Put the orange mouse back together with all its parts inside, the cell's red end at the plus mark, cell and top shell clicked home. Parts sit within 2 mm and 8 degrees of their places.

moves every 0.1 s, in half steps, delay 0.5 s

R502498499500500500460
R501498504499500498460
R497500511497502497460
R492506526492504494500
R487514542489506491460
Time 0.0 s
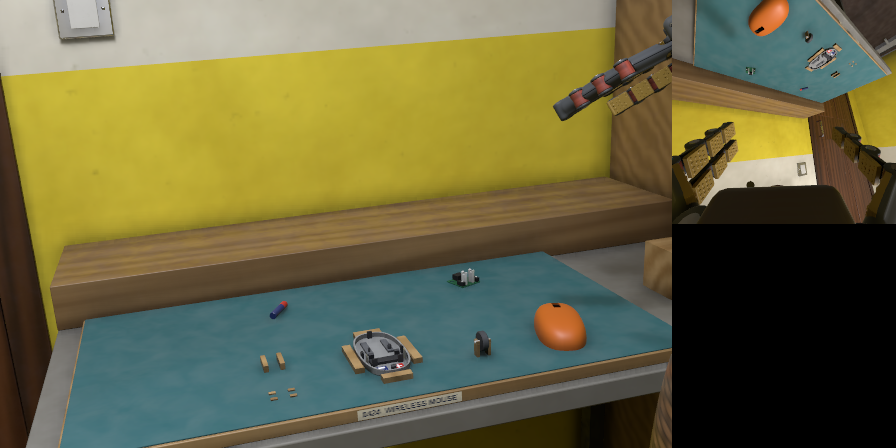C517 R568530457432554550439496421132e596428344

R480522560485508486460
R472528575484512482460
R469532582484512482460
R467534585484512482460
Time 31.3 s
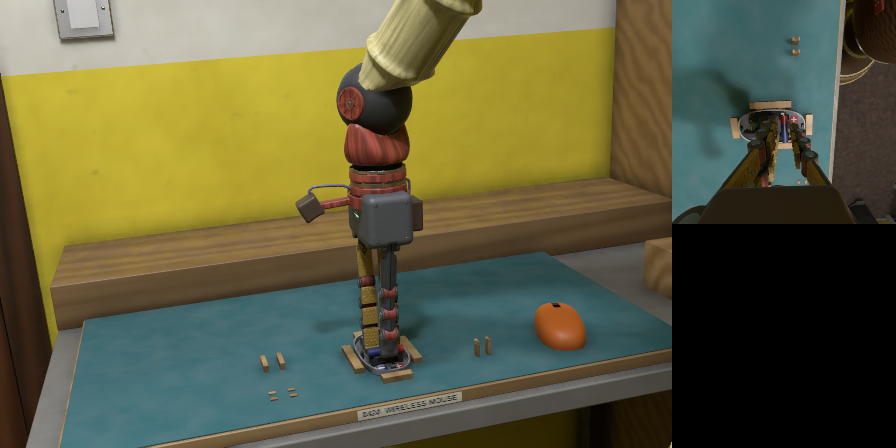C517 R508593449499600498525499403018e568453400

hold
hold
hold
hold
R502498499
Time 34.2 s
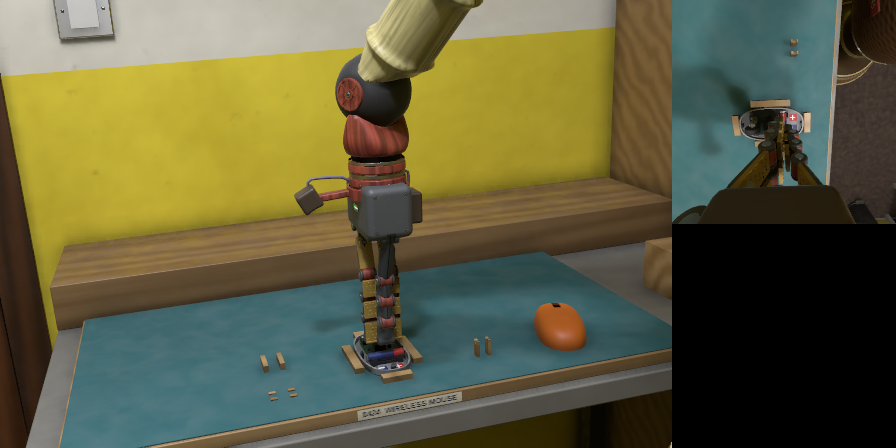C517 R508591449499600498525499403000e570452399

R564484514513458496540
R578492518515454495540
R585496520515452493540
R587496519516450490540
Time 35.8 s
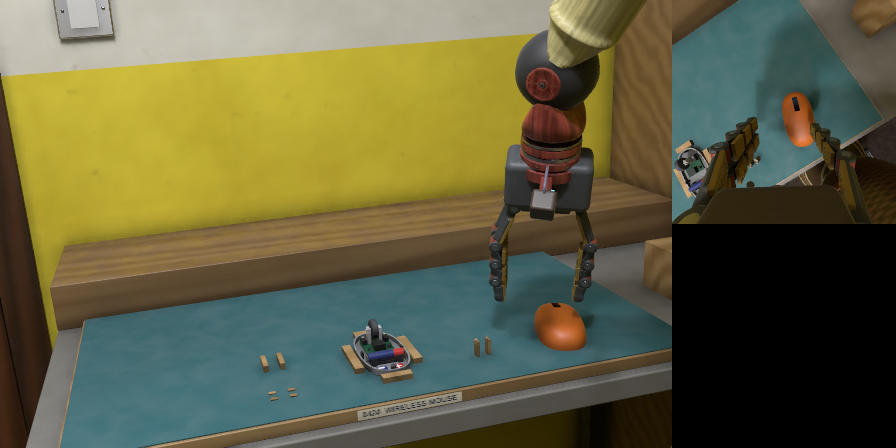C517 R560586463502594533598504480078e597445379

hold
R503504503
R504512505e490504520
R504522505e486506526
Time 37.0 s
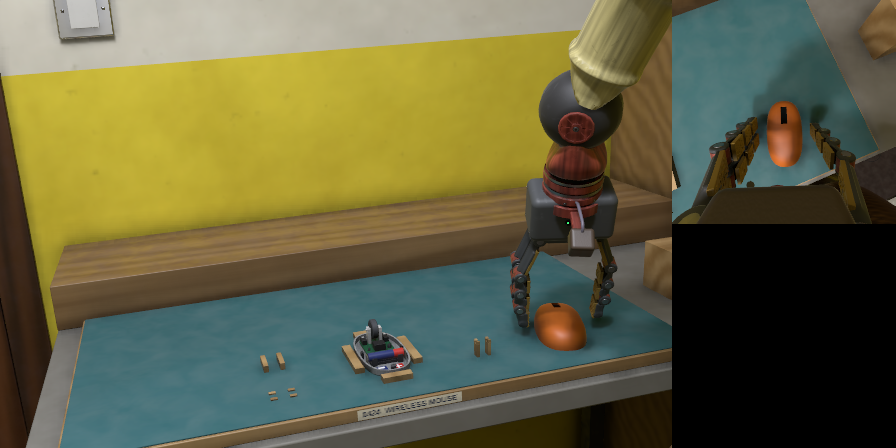C517 R564595465504593536599500490078e595448384

hold
hold
hold
R502488499500502500492
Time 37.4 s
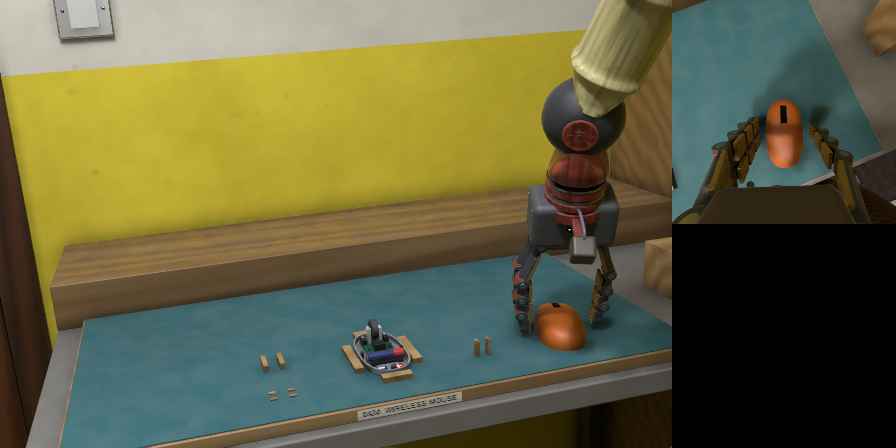C517 R564596465503593537599500490064e594448385

R502478499
R497464499500498500504
R491456497
R475456494500494500500
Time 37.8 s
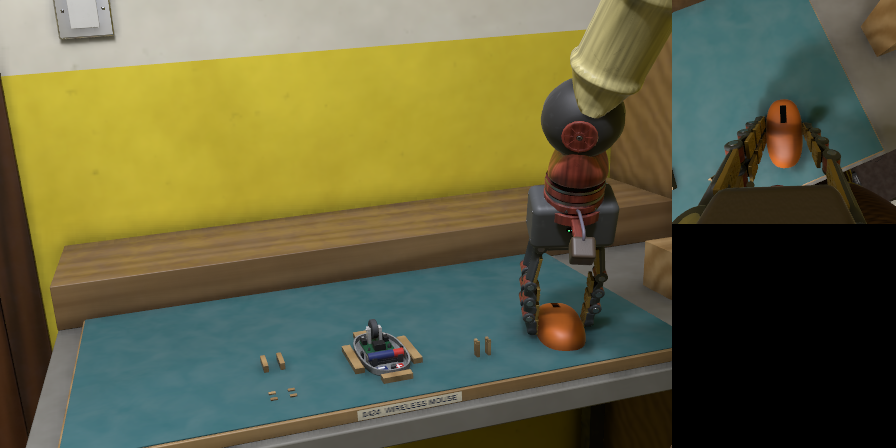C517 R564596465503593537599500490056e594448385

R455460492500490500500
R437472489498488501500
R422482486498486501500
R408490484498484501500
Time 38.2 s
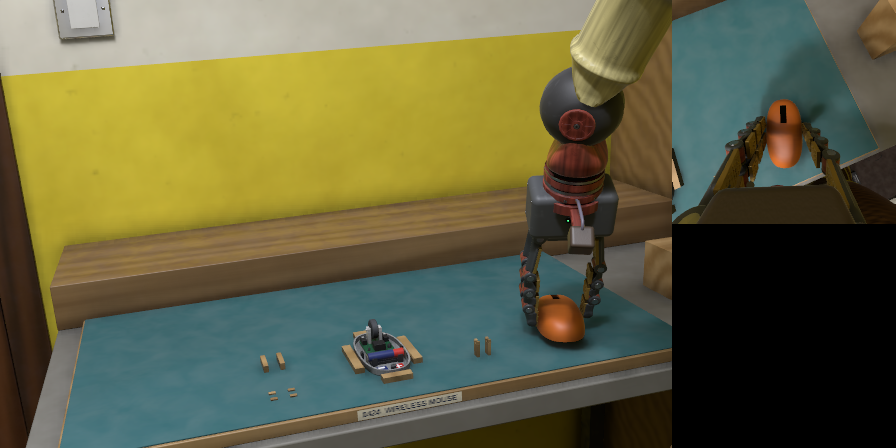C517 R563589465503593537600500490055e596445381

R405496481498484501500
R405498481499484503500
R405500481499482503500
R408500483501482504500
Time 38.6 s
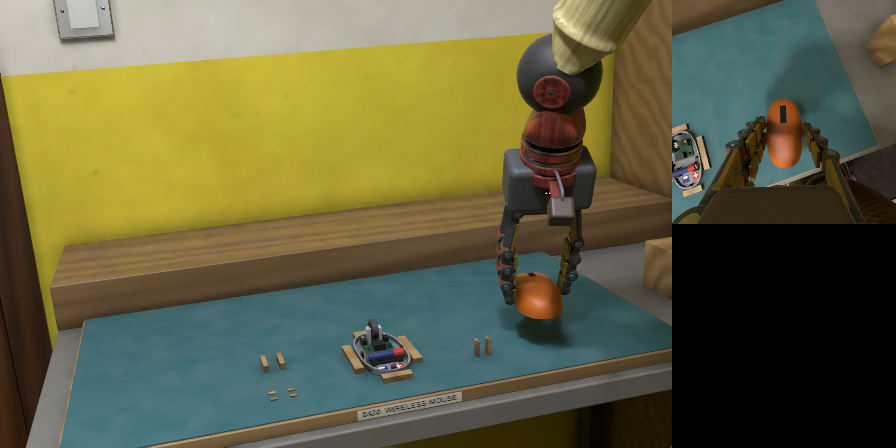C517 R552583463501593537600500497055e595444380

R412500483501484504500
R425502485501486502500
R439502489499486503500
R460500493499490503500
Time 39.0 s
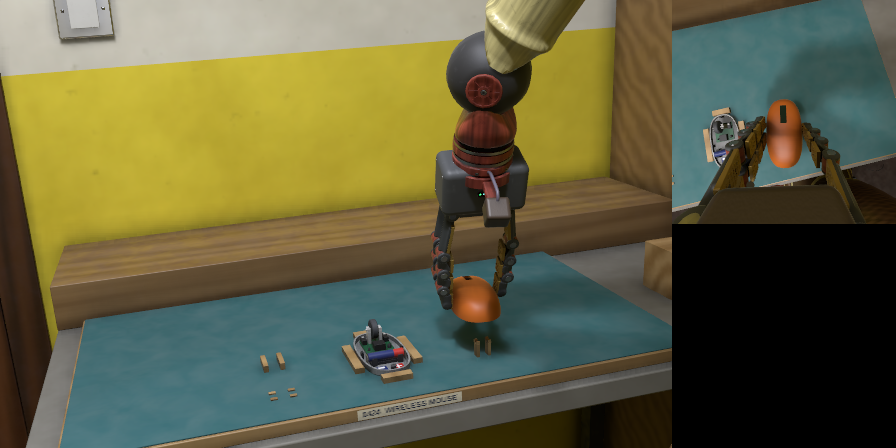C517 R531583459498593536600499509055e587445384

R477498495501494502500
hold
R499498498
hold
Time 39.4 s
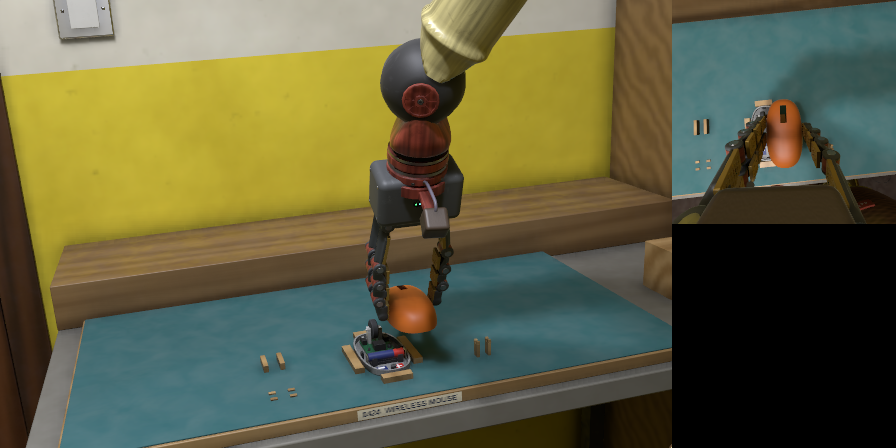C517 R513584455493593536598499520055e579447387

hold
R502500499
R503502497
R503506497498498501500
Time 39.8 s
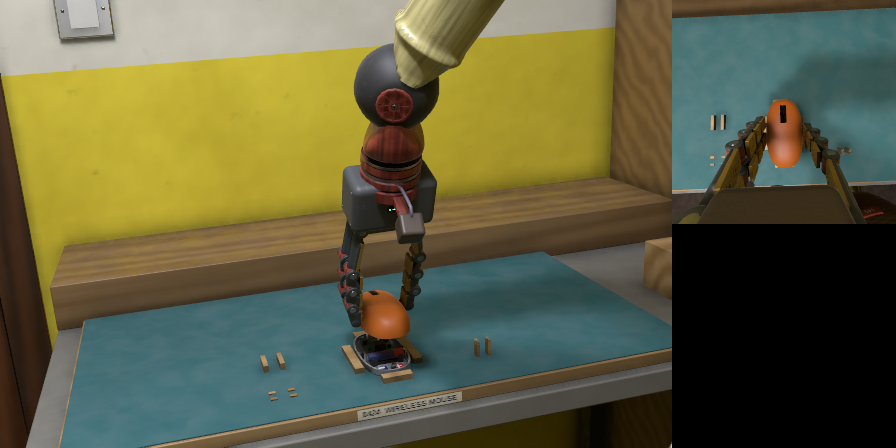C517 R508584454491593536597500524055e578447387

R501510497
R501514497
R501518497
R501518497
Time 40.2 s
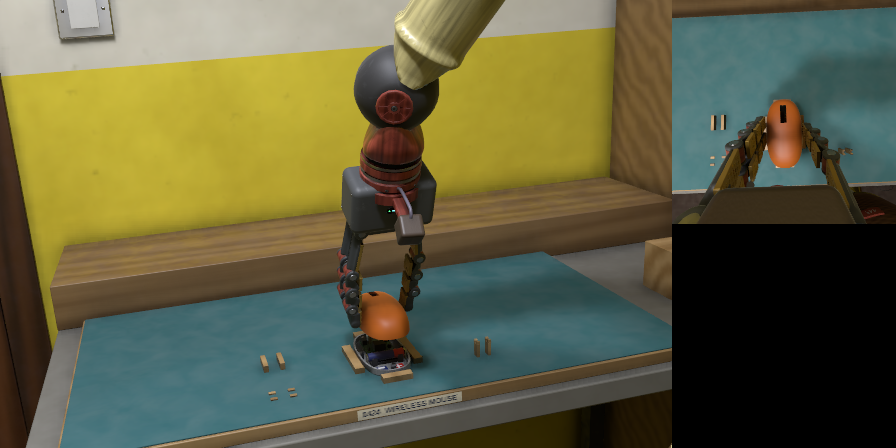C517 R508585454491593536597500524055e577448387

R502516499
R502514499
R504510499
R504506499
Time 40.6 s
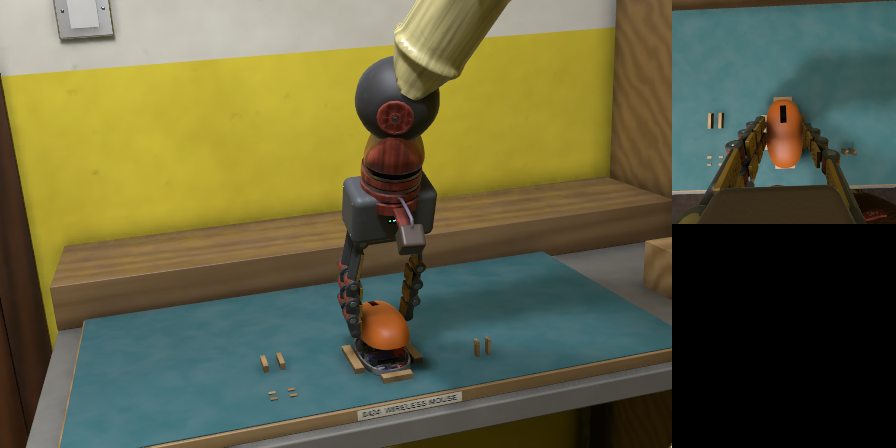C517 R508588454491593535597500525055e575449389

R502504499
hold
R502498499500500500490
hold
